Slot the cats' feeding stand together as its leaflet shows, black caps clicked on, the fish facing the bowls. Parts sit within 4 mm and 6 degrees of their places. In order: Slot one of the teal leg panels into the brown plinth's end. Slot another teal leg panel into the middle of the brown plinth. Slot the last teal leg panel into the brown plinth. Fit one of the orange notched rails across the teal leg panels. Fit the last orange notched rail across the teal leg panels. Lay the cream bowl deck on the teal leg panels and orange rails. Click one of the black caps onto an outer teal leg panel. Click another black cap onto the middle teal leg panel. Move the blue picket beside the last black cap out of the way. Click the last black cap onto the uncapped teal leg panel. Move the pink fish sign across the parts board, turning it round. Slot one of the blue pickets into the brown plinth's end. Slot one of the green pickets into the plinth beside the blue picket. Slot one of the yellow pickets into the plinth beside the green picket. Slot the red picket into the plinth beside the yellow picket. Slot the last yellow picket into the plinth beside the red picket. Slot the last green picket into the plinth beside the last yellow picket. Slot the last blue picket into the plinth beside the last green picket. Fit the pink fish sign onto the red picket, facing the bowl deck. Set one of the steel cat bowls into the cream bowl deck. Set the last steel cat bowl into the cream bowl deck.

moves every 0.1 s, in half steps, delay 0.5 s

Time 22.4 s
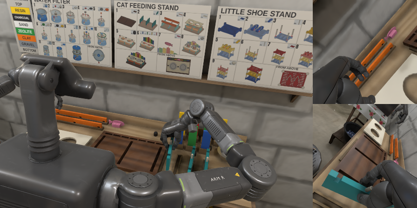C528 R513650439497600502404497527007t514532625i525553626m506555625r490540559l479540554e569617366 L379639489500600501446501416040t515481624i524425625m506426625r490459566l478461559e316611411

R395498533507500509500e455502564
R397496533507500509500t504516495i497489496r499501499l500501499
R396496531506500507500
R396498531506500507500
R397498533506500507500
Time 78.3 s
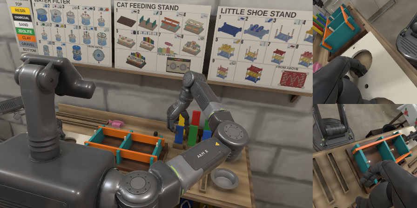C528 R530638452528596507407529476028t515525625i524568625m506568626r490540566l479539559e558605388 L378675475500600500404500527055t515490625i524420626m506420626r490460566l479461559e321618418

L542392488t500502500i501500500m500500501r500500502l500500502e514476519
L555400487t499504502i501502501m500501502e519476524
L572416482t499503502i501502501m500502502e524478529
L594444478t500498501e533484537
L606476477t500495500i500506500m500505500e540492541
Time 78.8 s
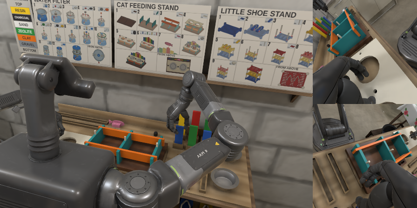C528 R530638452528596507407529476028t515525625i524568625m506568626r490540566l479539559e558605388 L381661475500600500404500527033t516476623i523428625m506428624r490460564l479461558e321613418

L613498475t500495500i500506500m500506500e542498540
L613506475t500495500i500506500m500506500e549500542
L613508473t500495500i500506500m500506500e556500545
L613506475t500496500i500506500m500506500e560498544
L613506473t500495500i500506500m500506500e566498544
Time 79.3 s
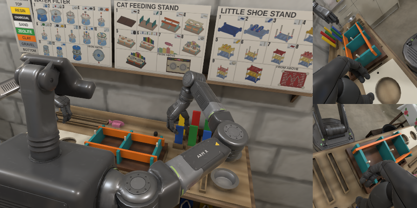C528 R530638452528596507407529476028t515525625i524568625m506568626r490540566l479539559e558605388 L399641471499600500404499527027t515475624i524433626m506433626r490460566l479461560e328608426

L611506476t500495500i500506500m500506500e572498542
L613506475t500495500i500506500m500506500e578498541
L613506475t500495500i500505500m500505500e583496537
L613506473t500495500e586496532
L611504474t500495500e590496527
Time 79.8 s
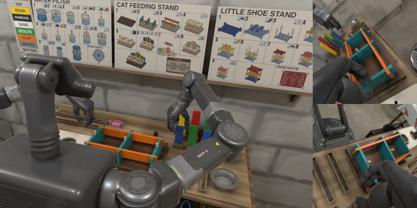C528 R530638452528596507407529476028t515525625i524568625m506568626r490540566l479539559e558605388 L428643465499600500404499527011t515468625i524442626m506442626r490460566l479461560e343608437

L594512478t500496499i499503499m500503499e578502520
L566524484t500491497i498505498m499505498r500500498l500500498e555508512
L535524490t501488495i498507497m499506496r500500497
L512510497t500492497i499504498m499503498r500500497l501500497
L499502498t500497499i500501499m500501499r500500497l501499497
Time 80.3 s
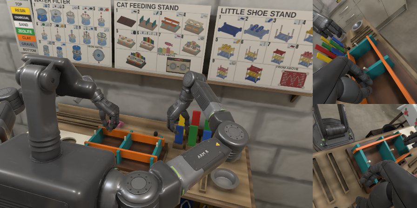C528 R531638452528596507407529476028t515525625i524568625m506568626r490540566l479539559e558605388 L458645459499600500404499527000t516460625i524449626m506449626r490460566l479461560e365606447

Lr500500497
Ll500500498
Lr500499498l500500498
Ll500500499
L496498499
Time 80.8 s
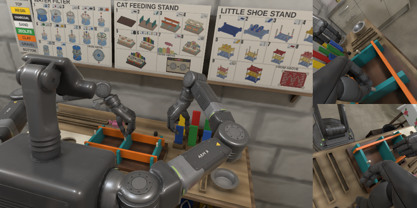C528 R531638452528596507407529476028t515525625i524568625m506568626r490540566l479539559e558605388 L470649456499600500404499527000t515458624i524450625m506451625r490460563l479461557e373608448

hold
L496498499
hold
hold
hold
L482484501t500501500i500499501m500498500r500500501l500500501
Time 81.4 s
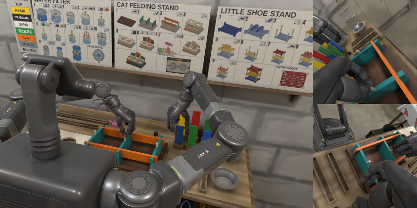C528 R531638452528596507407529476028t515525625i524568625m506568626r490540566l479539559e558605388 L470649456500600500404500527000t515458624i524449625m506450625r490459560l479460554e372608448

L460472505t500516502i503484503m501484502r500500502l500500502
L427476514t500531502i501468502m501466502r500502503l500500503
L401490519t500536500i500465499m500464500r500502503l500500503
L386498521i498479498r500501503e409508471
L386498521i498488497m499489498e412504466
L386498523i499495499l500500501e417504463
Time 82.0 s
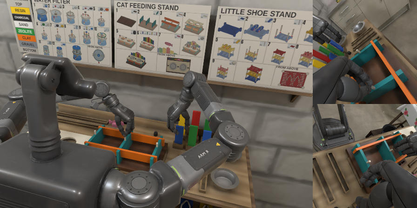C528 R531638452528596507407529476028t515525625i524568625m506568626r490540566l479539559e558605388 L467647457500600500404500527000t515461624i525446627m506446625r490459561l478460555e369607448

L390500522r500499501e427508462
L388506523r500499501e430510457
L389514520l501501501e439512459
L391524520e440512454
L396534520e449514458
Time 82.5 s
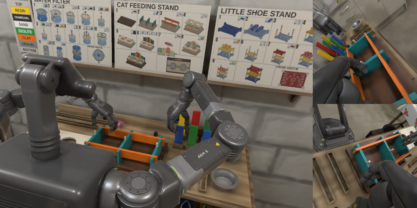C528 R530638452528596507407529476028t515525625i524568625m506568626r490540566l479539559e558605388 L439646463500600500404500527071t515496625i524411625m506410625r490461565l478460558e347608440

L396538520e453512457
L395540519e460512461
L398540520e465510462
L398540520500500500500
L403542518
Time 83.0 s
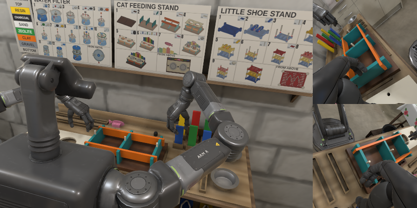C528 R530638452528596507407529476028t515525625i524568625m506568626r490540566l479539559e558605388 L411650468500600500404500527072t515497624i524410625m506410625r490460566l479461560e331611428

L413546516
L442548510
L470548504
L492530500
hold
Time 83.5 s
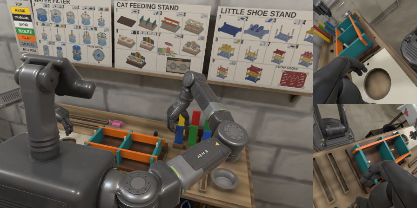C528 R530638452528596507407529476028t515525625i524568625m506568626r490540566l479539559e558605388 L385662474501600500404501527072t515497624i524410625m506410625r490460566l479461560e322614419

hold
L501496498
hold
hold
hold
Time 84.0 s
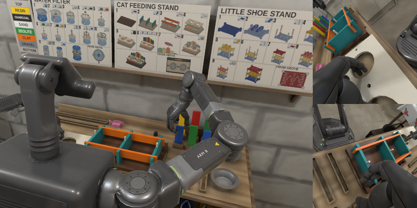C528 R530638452528596507407529476028t515525625i524568625m506568626r490540566l479539559e558605388 L376671476500600500404500527072t515497624i524410625m506410625r490460566l479461560e320617417

L504496499
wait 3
L505514496t500495500i500505500m500505500
L507528496
L505524496i500505500m500505500
Lt500496500i500505500m500505500
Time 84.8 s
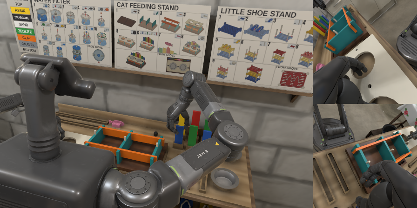C528 R530638452528596507407529476028t515525625i524568625m506568626r490540566l479539559e558605388 L377671476500600500404500527072t515497624i524410625m506410625r490460566l479461560e321617417

Lt500496500i500505500m500505500
Lt500496500i500505500m500505500
Lt500496500i500505500m500505500
Lt500496500i500505500m500505500
Lt500497500i500501500m500501500
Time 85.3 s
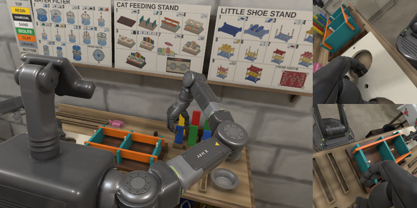C528 R530638452528596507407529476028t515525625i524568625m506568626r490540566l479539559e558605388 L378675476500600500404500527061t515492624i524416625m506416625r490460566l479461560e321618418

Lt500489499i499504499m500504499r500500498l500500498
Lt501481498i499508499m500507498r500500497
L501492498t501479497i499509499m500509498l501500497
L501480498t501478497i499511499m500511498r500500497
L501468498r500500497l501500497
L501466498
L501472498m500511497r500500497l500500498
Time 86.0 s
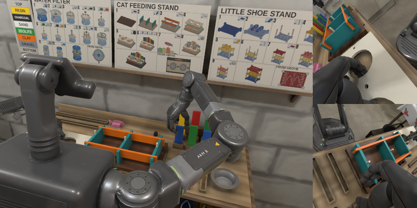C528 R530638452528596507407529476028t515525625i524568625m506568626r490540566l479539559e558605388 L378675475500600500404500527052t515488624i524421625m506421625r490460565l479461559e321618418

Ll500500498
L501492498r499500497l500500498
hold
Lr499499498l500499498
L504492499
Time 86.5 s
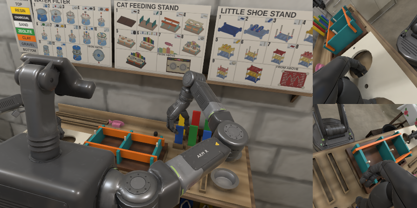C528 R530638452528596507407529476028t515525625i524568625m506568626r490540566l479539559e558605388 L377670475500600500404500527051t515487624i523422625m506421626r491460561l479461555e320617417

L515476508e511490516
L528456517
L541432528t502478496r500498499l500499499
L550420532
L562416531
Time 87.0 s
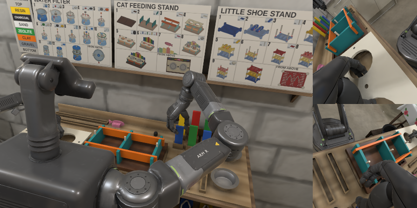C528 R530638452528596507407529476028t515525625i524568625m506568626r490540566l479539559e558605388 L378669475500600500404500527051t515487625i523422625m506422625r490460557l479460552e321617417

L572424522
L585444501e544478540
L597466482e538484531
L601484466498500501500e532492524
L601494462e534498526
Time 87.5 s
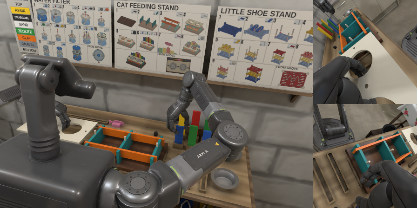C528 R530638452528596507407529476028t515525625i524568625m506568626r490540566l479539559e558605388 L388654482500600500404500527051t515487624i523422626m506422625r490458556l478459551e328613426

L601496460
L601496460
L602496457
L600496458e549494528
L598496458e556490528
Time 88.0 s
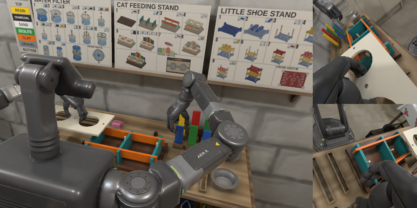C528 R530638452528596507407529476028t515525625i524568625m506568626r490540566l479539559e558605388 L412646479499600499404500527051t515487624i523422626m506422625r490458556l478459551e338610434

L598496458e559492527
L600496458e566494528
L598496458e571494526
L599496460e575492523
L591498462499498498500e574494519
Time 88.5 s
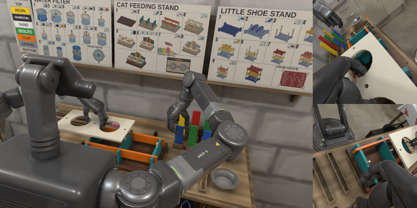C528 R530638452528596507407529476028t515525625i524568625m506568626r490540566l479539559e558605388 L438646468499600499404500527051t515487624i523422626m506422625r490458556l478459551e350609441

L571510470e558502513
L542518480e535508507
L518514491
hold
L498498499500500500500
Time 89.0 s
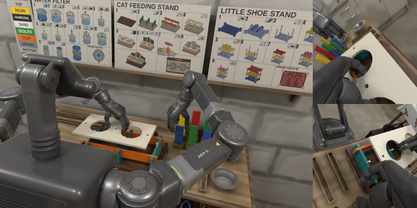C528 R531638452528596507407529476028t515525625i524568625m506568626r490540566l479539559e558605388 L464646458499600498404500527051t515487624i523422626m506422625r490458556l478459551e368607447

Lt500479497r500499500l500499500
hold
L498496499
hold
L494496500
hold
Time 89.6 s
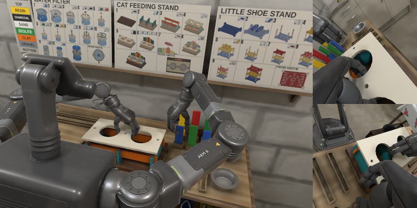C528 R531638452528596507407529476028t515525625i524568625m506568626r490540566l479539559e558605388 L470649456500600498404500526051t515487624i523422626m506422625r490458556l478459551e373608448

hold
hold
L499500498
L498502499
L498502499
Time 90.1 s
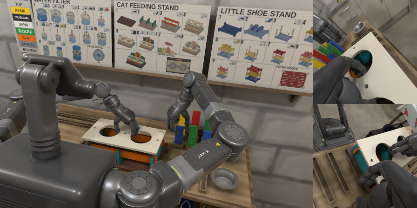C528 R531638452528596507407529476028t515525625i524568625m506568626r490540566l479539559e558605387 L470649456500600498404500526051t515487624i523422626m506422625r490457556l478458551e372608448

L498502499
L499502496
L499504496
L498504499
L498504499
hold
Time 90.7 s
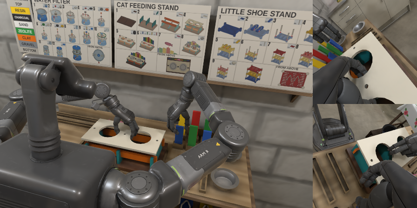C528 R531638452528596507407529476028t515525625i524568625m506568626r490540566l479539559e558605388 L470650456500600498404500526051t515487624i523422626m506422625r490457556l478458551e372608448

hold
hold
L498502499
L498508499
L498514499
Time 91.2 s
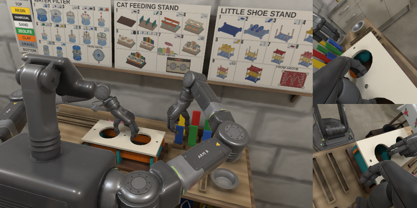C528 R531638452528596507407529476028t515525625i524568625m506568626r490540566l479539559e558605388 L470652456500600498404500526051t515487624i523422626m506422625r490457556l478458551e372609448

L499514498t502478497i500511499
L499512498
L499508498
L498504499
hold
hold
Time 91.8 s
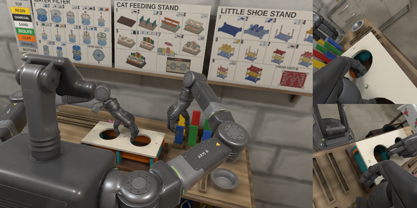C528 R531638452528596507407529476028t515525625i524568625m506568626r490540566l479539559e558605388 L469654456500600498404500526051t515487624i523422626m506422625r490457556l478458551e372611448

R492504510502508501500t500499500i500501500m500502500 Lt501483498i499508499m499508498
R486512523505518503500 L498500499t500494500i500503500m500503500
R478518533507526504500 L498498499t500501500i500499500m500499500
R476520540507532504500e490506515 L498494499t500501500i500499500m500499500
R473522545508536506500e489506513 L498478499t500502500i500498500m500498500
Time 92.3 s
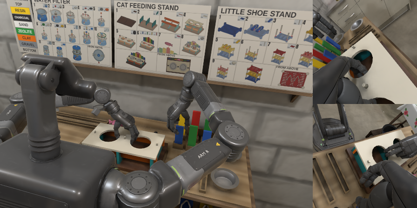C528 R531638452528596507407529476028t515525625i524568625m506568626r490540566l479539559e558605388 L470656456500600498404500526051t515488624i524422626m506422625r490457556l478458551e372612448

R473522545508536506500 L496460499t500502500i500498500m500498500
R472522543510536508500 L480440501501494498500t500505500i500493500m500494500r500501501l500501501
R472524543510536508500 L456436506500488500500t500507500i500490500m500491500r500500503l501502504e458466491
R472522543510536506500 L425452512500480500500t500505500i499492500r500501505l500501503e429472482
R472522543508536506500 L401478519500474500500t500502500r500501503l501502506e407486472
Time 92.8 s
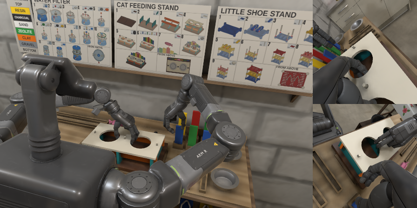C528 R526643461526596505403526500030t515524625i524569625m506570626r490540566l479539559e556607390 L469655456500600498404500526055t515490625i524420626m506420626r490457556l478458551e372611448

R472522543508536506500 L387492521500470500500i499500500r500502506l500500503e396498462
R473522545510536506500 L387492521500470500500l500500503e400498455
R474524542510536508500 L389494520501470502500r500501504l500500502
R474524542508536508500 L390494522501468502500r500500502
R474524542508536506500 L389494520501468502500
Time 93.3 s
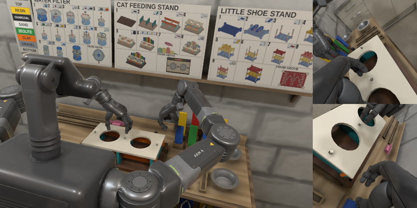C528 R519650473522598504407519533030t515524625i524569625m506570626r490540566l479539559e553610393 L456643459500600499401500514071t515496625i524410626m506411626r490458560l478460555e358605444

R475524544510536506500 L391492520500470500500r500500501l501500501
R474524542510536506500 L391492520500470500500
R476524542508534508500 L392494522501470502500
R476528542508534506500 L391494520501470502500l500501501e445500434
R480534539508532506500e476510519 L397494518501472502500e454498438
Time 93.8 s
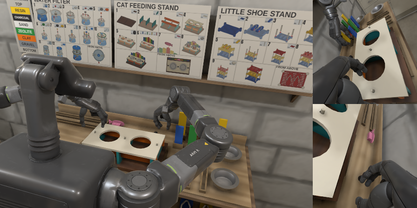C528 R512657485517598504422511562030t515524625i524569625m506570626r490540566l479539559e549614397 L427642465500600499401500485070t515496625i523411626m506410626r490459565l478460558e333605431

R485542527507524504500 L415492515500476500500
R492542515505514503500 L437494511501482502500
R499530502 L468496505501490502500
R502510499502502499500 L490496501
hold
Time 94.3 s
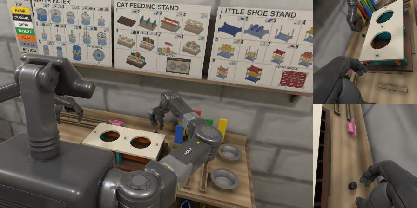C528 R506664496513599506444502583030t515524625i524569625m506570626r490540566l479539559e543617402 L399641470501600500408501460070t515496625i523411626m506410626r490460566l479461560e317606413

hold
hold
hold
hold
L506498498
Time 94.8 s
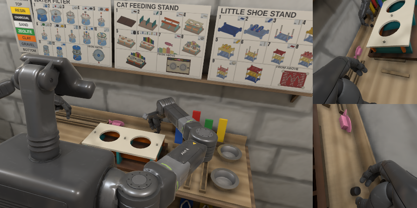C528 R505671498513599508450500587030t515524625i524569625m506570626r490540566l479539559e542620403 L390641472500600500412500452070t515496625i523411626m506410626r490460566l478461560e314607409

hold
L505498496
hold
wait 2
R499508498t500506500i500495500m500494500
R501518498501500502500
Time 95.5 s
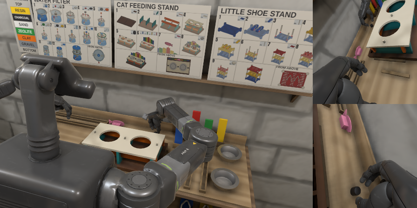C528 R505671498513599508450500587030t515524625i524569625m506570626r490540566l479539559e542620403 L391641472500600500412500452070t515496625i523411626m506410626r490460566l478461560e315607409

R501522496t500506500i500494500m500494500
R501518496t500505500i500494500m500494499
R499512496t500505500i500494500m500494500
Rt500505500i500494500m500494500
R501500498t501506498i499497499m500498499
Rt502517494i498494497m500494496r500500497l500500498
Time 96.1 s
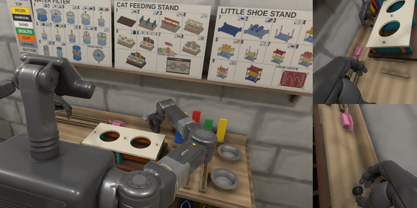C528 R505674498513599508450500587020t515529625i524564626m506564626r490540566l479539559e542621402 L391641472500600500412500452070t515496625i523411626m506410626r490460566l478461560e315607409

Rt503526489i497490495m499490493
Rt503527489i498488495m499488494r500500497l501500497
Ri498486495m499487494r500500497
Rr500500497l501500498
Rr500500497l500500498
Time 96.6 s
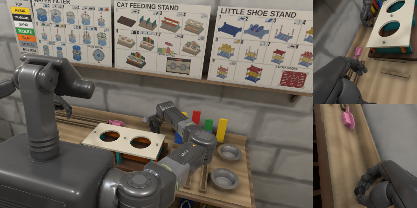C528 R504675498512599508450499587014t515532625i524560626m506560625r490540566l479539559e542622402 L391641472500600500412500452070t515496625i523411626m506410626r490460566l478461560e315607409

R501486498r500500497l500500498
R499462498
R482440488r500501497l500501498
R455430471e508462500
R433430458e506458500
R421432453r499501498l500501498
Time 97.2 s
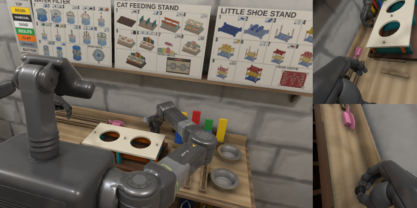C528 R504675498513599507450500587011t515534624i524560625m506560625r490540560l479539555e542622402 L391641472500600500412500452070t515496625i523411626m506410626r490460566l478461560e315607409

R416436451
R415436449
R415436449r500502499
R413438449
R408448451e463462523
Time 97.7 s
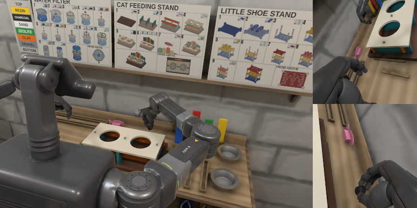C528 R492659491513599508450499587011t515534624i524560625m506560625r490541557l479541552e543613402 L391641472500600500412500452070t515496625i523411626m506410626r490460566l478461560e315607409

R402462454e452466528
R397476456e446474529
R393488459
R392494461
R392498463
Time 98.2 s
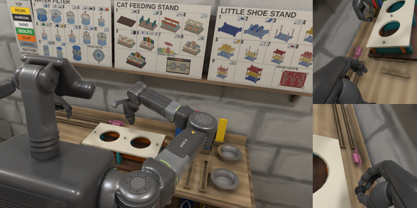C528 R469644479513599508450499587011t515534624i524560625m506560625r490543556l478541551e538605406 L391641472500600500412500452070t515496625i523411626m506410626r490460566l478461560e315607409

R408508467 L501496498
R439524475
R472528487
hold
hold
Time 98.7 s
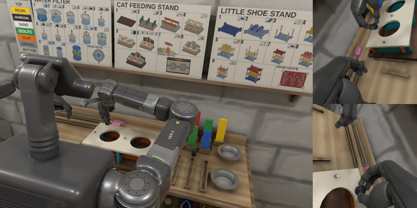C528 R442641469513599508450500587011t515534624i524560625m506560625r490543556l478541551e521600414 L391641472500600500412500452070t515496625i523411626m506410626r490460566l478461560e315607409

hold
R501498496
hold
R501500498501500502500
R503502497
